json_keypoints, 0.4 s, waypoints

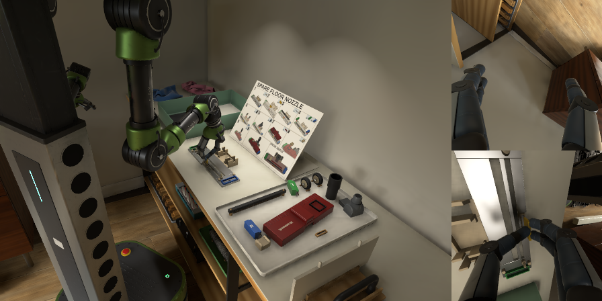R 384 -211 832, -27 14 -95, -84 45 30, 0, tips 0 -3 142, 12 11 147, -12 11 147. L 282 427 893, 33 35 -88, -94 6 -33, 126, tips 0 75 145, 12 -74 147, -12 -74 147. Base. Camera -496 -797 1529, 74 41 -53, 50 -86 2
{"right": {"points": [415.6, -228.5, 945.9, 392.0, -215.9, 828.5, 375.3, -206.8, 834.6], "thumb": [0.0, -2.8, 141.5], "index": [11.5, 11.4, 146.8], "middle": [-11.5, 11.0, 146.9]}, "left": {"points": [241.7, 385.4, 998.3, 212.9, 431.3, 868.7, 350.4, 422.3, 917.4], "thumb": [0.0, 75.2, 145.4], "index": [11.5, -74.1, 146.5], "middle": [-11.5, -74.1, 146.5]}, "base": [0.0, 0.0, 0.000]}

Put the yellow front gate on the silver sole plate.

{"right": {"points": [415.1, -232.6, 937.3, 389.5, -219.7, 820.4, 372.9, -210.5, 826.7], "thumb": [0.0, 21.6, 125.5], "index": [11.5, -15.5, 133.0], "middle": [-11.5, -15.3, 132.9]}, "left": {"points": [241.1, 385.7, 997.8, 212.5, 431.5, 868.1, 349.9, 422.6, 916.9]}, "base": [0.3, -0.2, 0.000]}
